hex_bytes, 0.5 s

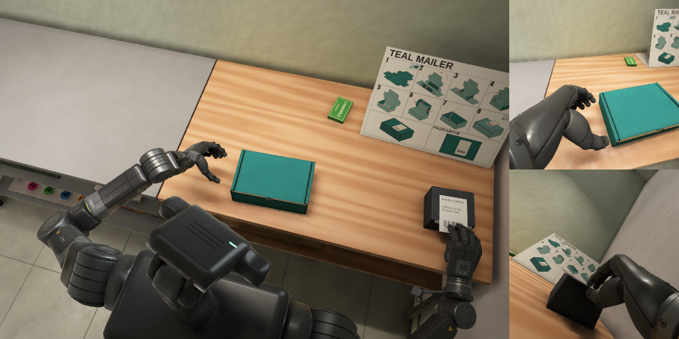R 509 1110 404, 20 41 89, 9 -91 40, 3, tips 16 36 124, 21 53 126, 4 55 125, -12 52 122, -27 53 110. L -143 1059 593, 56 82 -11, -14 -3 -99, 73, tips 15 -3 124, 21 -91 125, 4 -90 125, -13 -91 122, -27 -93 108. Base. Camera 1969, -3 88 48, 100 4 0

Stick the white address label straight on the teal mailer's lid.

8019027A7800800800FFC8088787DA7F47BF7E77FE7E27F67FF7F47FC8017DC8008008008008008008003DA800800800800800800800800800800800800800800800800800800
